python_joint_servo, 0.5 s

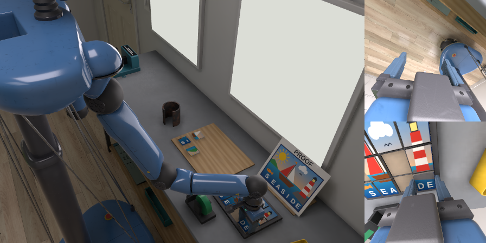R joints 44 21 78 0 -99 -38, 428 -554 27, 0 0 -100, -11 -99 0, 49. L joints 75 0 100 0 -100 -60, 173 561 -4, 0 1 -100, 26 -97 -1, 94. Torso joints 697. Base. Camera -151 -965 1092, 43 63 -64, 83 -56 1
right.servo_j([0.772, 0.372, 1.360, 0.001, -1.732, -0.665])
right.gripper.move(0.049)
left.servo_j([1.309, 0.001, 1.752, 0.000, -1.747, -1.050])
left.gripper.move(0.094)
torso.move(0.697)
base.move(0.000, 0.000, 0.000)

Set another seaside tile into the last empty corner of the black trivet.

right.servo_j([0.772, 0.372, 1.355, 0.001, -1.725, -0.665])
right.gripper.move(0.064)
